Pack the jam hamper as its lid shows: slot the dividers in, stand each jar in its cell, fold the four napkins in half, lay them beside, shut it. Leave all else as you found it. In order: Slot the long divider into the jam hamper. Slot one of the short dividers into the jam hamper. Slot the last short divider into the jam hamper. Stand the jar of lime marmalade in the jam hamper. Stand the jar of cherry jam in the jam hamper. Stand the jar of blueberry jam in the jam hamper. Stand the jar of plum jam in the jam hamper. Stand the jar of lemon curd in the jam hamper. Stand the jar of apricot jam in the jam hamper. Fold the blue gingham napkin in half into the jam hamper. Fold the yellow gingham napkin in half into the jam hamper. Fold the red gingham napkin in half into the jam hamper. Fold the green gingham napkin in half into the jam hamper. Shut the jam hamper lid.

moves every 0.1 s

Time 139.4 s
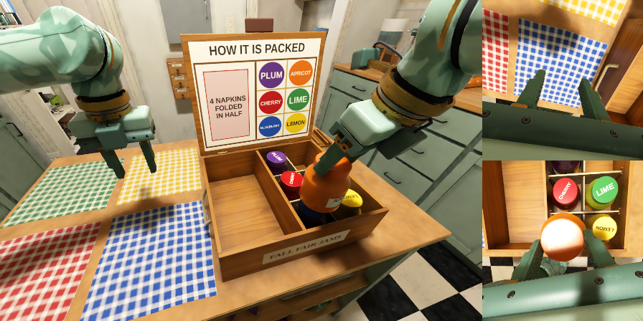C538 R540551314484594530589500546059e616514274 L447563322499600500596501529050e388517280 E500538

hold
hold
hold
R502498509
R504498520
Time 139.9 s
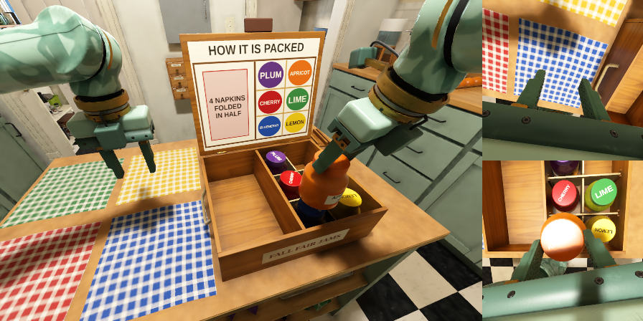C538 R541551317484594530589500546059e616515275 L447563322499600500596500530050e388517280 E500538

R506499533
R507499540
R508499544501501500500
R508499544
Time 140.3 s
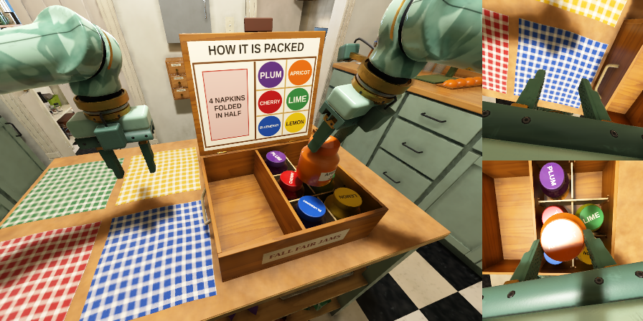C538 R543552334484594530589500545059e613518280 L447563322499600500596501530050e388517280 E500538

R508499544501501500500
R508499543
R508498544501501500500
R508499543
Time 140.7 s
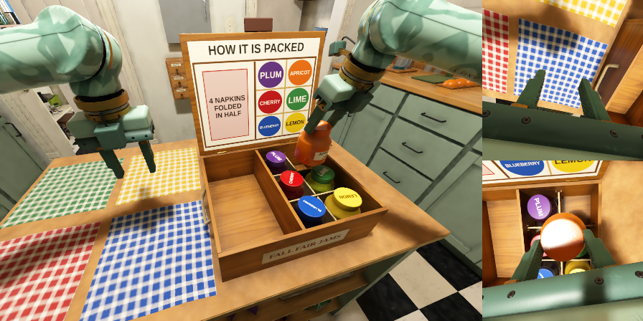C538 R547552353485594530590500545059e606520286 L447563322499600500596501530050e388517280 E500538

R507499540501501500500
R506501534
R504506522
R502510511
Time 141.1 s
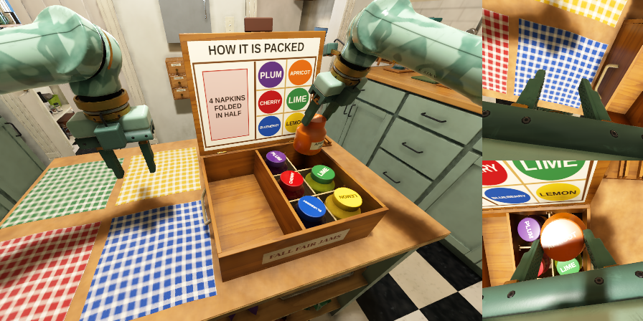C538 R549556365485594531590500544059e599523292 L447563322499600500596501530050e388517280 E500538

R500507503
hold
hold
hold
hold
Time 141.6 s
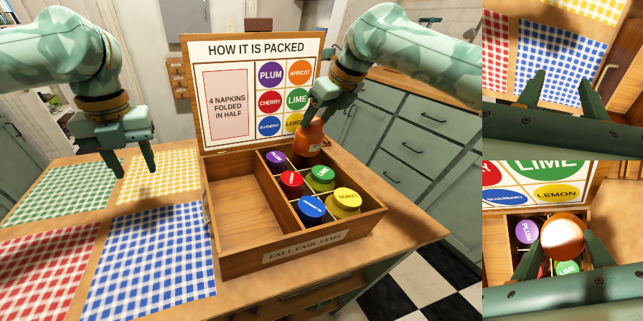C538 R549557366485594531590500544059e599524292 L447563322499600500596501530050e388517280 E500538

hold
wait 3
R500503499500500500500
R501509500
R502516501
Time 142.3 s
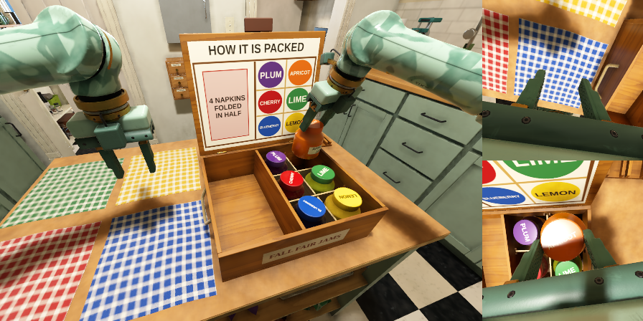C538 R549560366485594531590500544059e599526292 L447563322499600500596501530050e388517280 E500538

R502520500
R501523499
R500523499
R499523499
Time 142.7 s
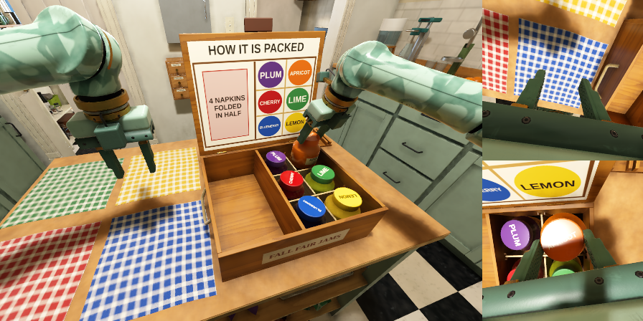C538 R549571367485594531590500544059e601531292 L447563322499600500596501530050e388517280 E500538

R500523498
R500523498
R500522498
R500517499
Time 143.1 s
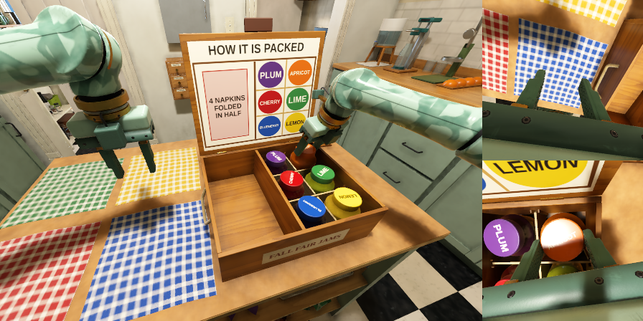C538 R549582366485594531590500544059e602537292 L447563322499600500596501530050e388517280 E500538

R501511499
R500504498
hold
hold
hold
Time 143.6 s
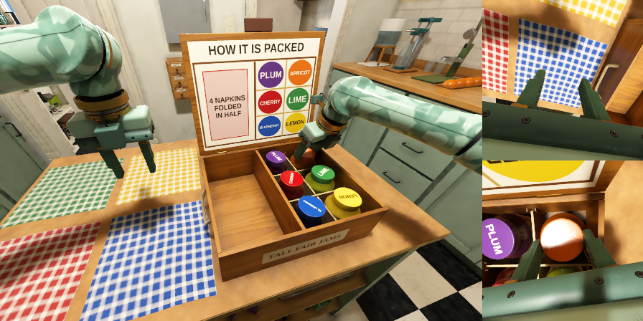C538 R549584366485594531590500544059e602539292 L447563322499600500596501530050e388517280 E500538

R500499499500500500510
R500499499500500500508
hold
hold
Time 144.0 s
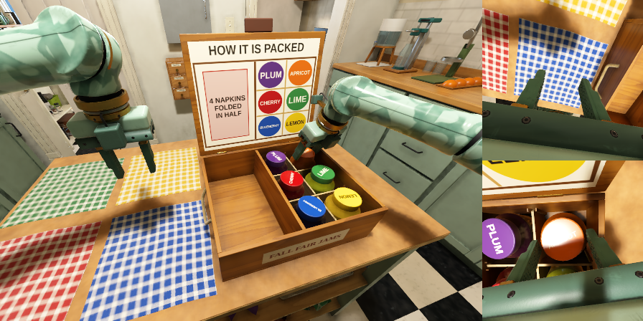C538 R549584366485594531590500544067e602539292 L447563322499600500596501530050e388517280 E500538

hold
hold
R500489500 L500502499
R500478499 L500504500
R495468494499501500500 L500507500
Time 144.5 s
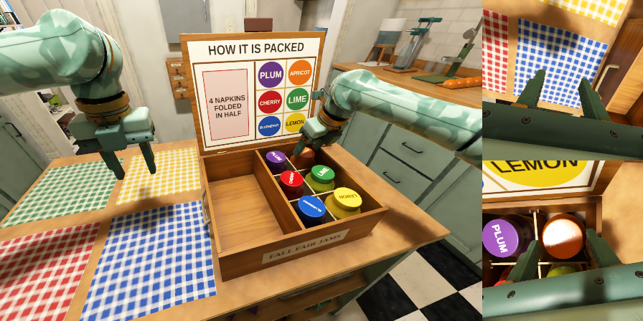C538 R549581367485594531590500544067e602537292 L447563322499600500596501530050e388518280 E500538

R488467486498501499497 L500509499
R478478477497501499500 L499510499
R471492470497502498500 L499509500
R468500466496502498500 L499510500
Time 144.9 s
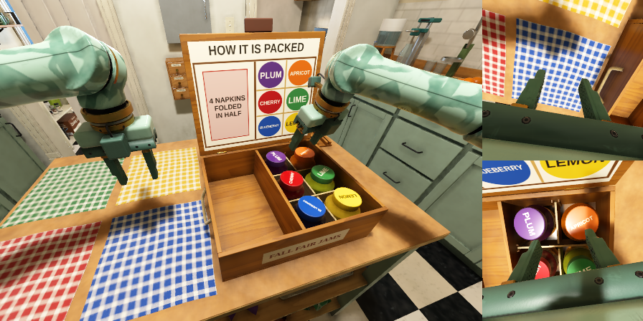C538 R541571358487595528591500542064e600530293 L447568322499600500596500530050e387520281 E500538

R466500465496502499496 L499510500
R466500465495502499500 L500510500
R466500465495502499500 L500509500
R467500465495502499500 L499509500500501500500
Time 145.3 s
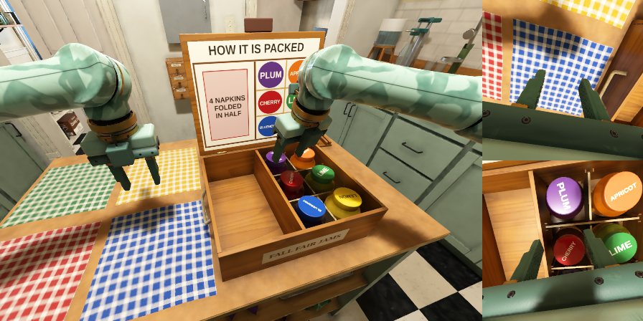C538 R527571344490597523592501539060e595525295 L447572322499600500596501530050e387523281 E500538

R467500465496502498497 L499510500
R467499465496501498500 L500510499
R467500465496501499500 L499510500500500500497
R468500465495502499500 L499509500
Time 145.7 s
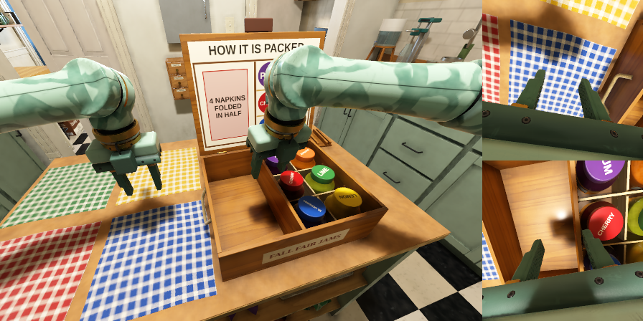C538 R514571329493598518593500537057e587519297 L447577323499600500596501529049e387525282 E500538

R467499465495502499496 L500510500
R467499465496502499500 L500510500
R467499465496502499500 L500510500
R467500465496502499500 L499510500
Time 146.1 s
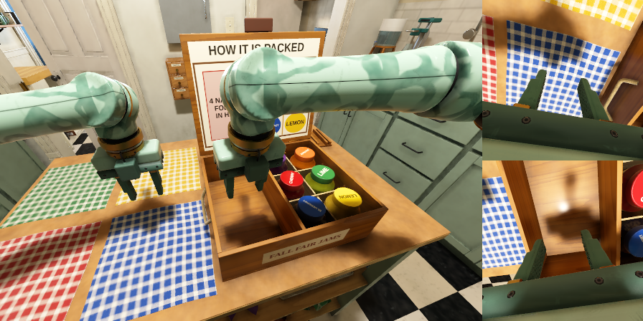C538 R500571315495599512594500533053e574513298 L446581323499600500596501529047e386528282 E500538

R467500465496502499496 L499509499
R468500465496502499500 L499509499
R468499466496502499500 L500510500
R467499466495502499500 L500510500
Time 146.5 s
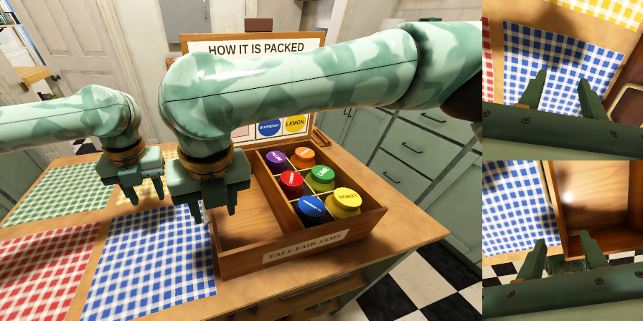C538 R486571300498600507595500530049e560508297 L446586323499600500596501529047e386530282 E500538

R467500466495501499496 L500510500
R466502467496501499500 L500510500500501499500
R465504470497502499500 L500509500
R463511479 L499509500
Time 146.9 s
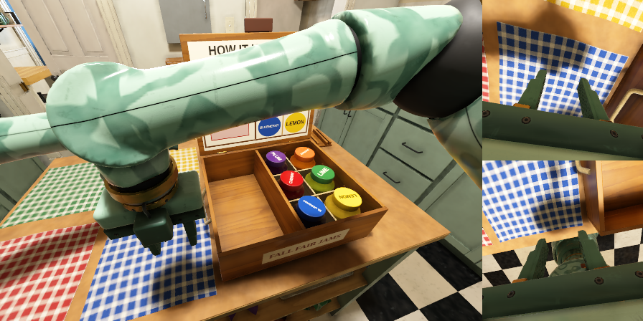C538 R472572287501600501596499528045e543506294 L446590323500600500596500528047e386533282 E500538

R462519488 L499510500
R467529495499500501500 L499510500
R475535497 L500510500500500500497
R487537499 L500509500500500500497
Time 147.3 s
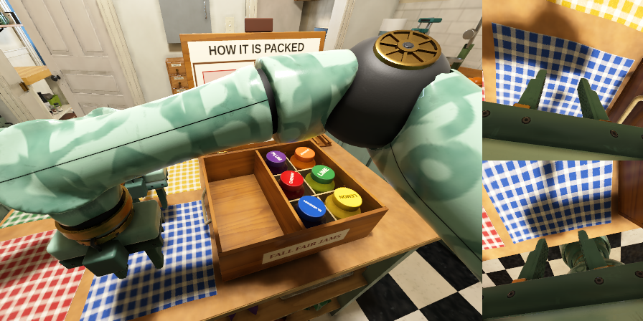C538 R458583283501600499596499527045e528514292 L446595323500600500596500528045e386535282 E500538

R496536500 L500508500
R500531501 L500506500
R501523500 L500504500
R501512500 L500502499
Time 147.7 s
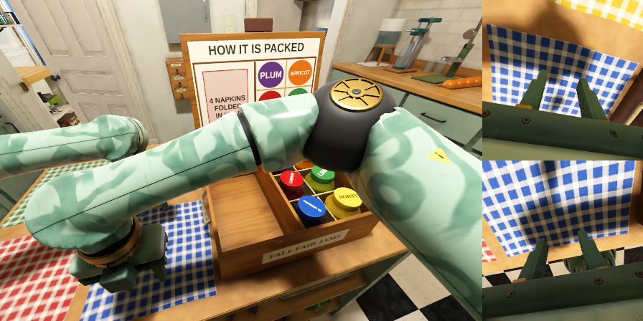C538 R457596283500600499596500527045e526521294 L446597324500600500596500528044e385537282 E500538

hold
R500500500
hold
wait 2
R501500500
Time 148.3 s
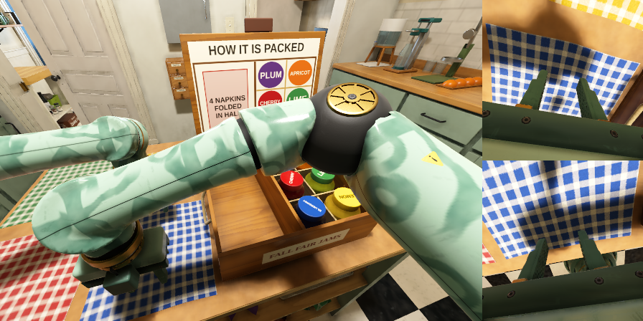C538 R457597283500600499596500527045e526522294 L446598323500600500596500528044e385537282 E500538

hold
R501500500
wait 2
R499502499 L500502500
R498504499 L501504500
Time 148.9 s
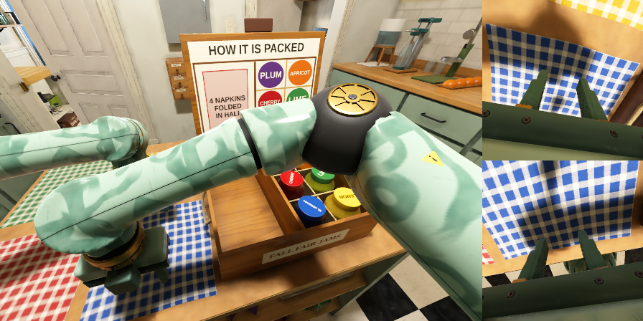C538 R457598283500600499596500527045e526522294 L445598324500600500596500528044e385537282 E500538

R497507498501499500500 L501507501
R496509498 L501508501
R496510498 L501509500
R498510498 L500509500501501501500
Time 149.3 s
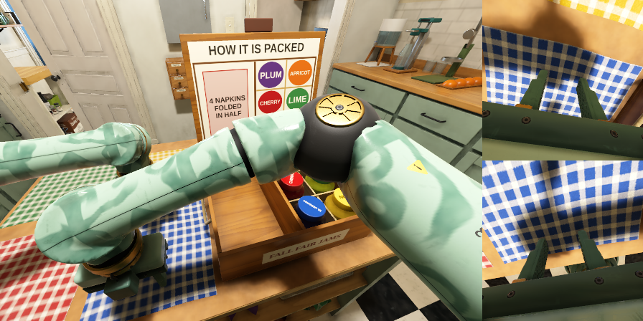C538 R455602283500600500596500528045e524525293 L446602324500600500596500528044e386539283 E500538

R500510499 L500510499
R500510499e500510502 L500509499500500500500
R500508500e500510502 L500507500
R500505500e499507501 L500505500
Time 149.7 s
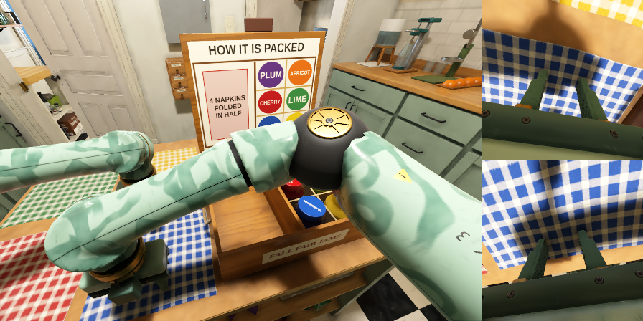C538 R455606282500600500596500528045e524528294 L446605324500600500596500527044e386541283 E500538

hold
R500500499
hold
hold
R500501500 L500501499
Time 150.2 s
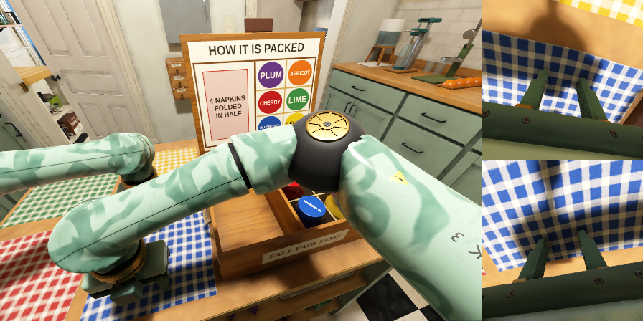C538 R455606282500600500596500528045e524529294 L446606324500600500596500527044e386542283 E500538

R500502500 L500502499
R500502499
hold
R501500499
